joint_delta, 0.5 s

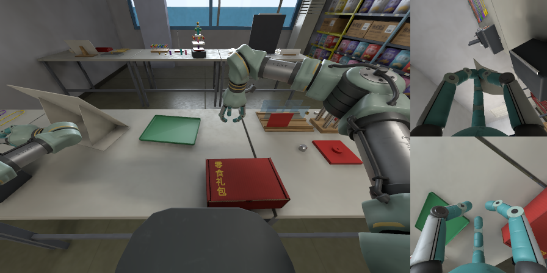R joints 105 22 -97 79 -118 102 23, 610 -108 161, 20 1 -98, -98 -3 -20, 29, tips 0 -23 146, 20 12 147, -20 11 146. L joints 62 67 -69 84 46 -135 149, 463 735 169, -3 100 -6, 0 -6 -100, 0, tips 0 7 145, 5 -4 144, -4 -3 145. Torso joints 249. Base. Head 0 42. Camera 109 2 510, 73 0 -68, 0 -100 0

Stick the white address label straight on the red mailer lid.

R504509502519498501510501t500500499i500500500m500500500 L496508507517511485506540t500472479i469519469m533520466 B451489473
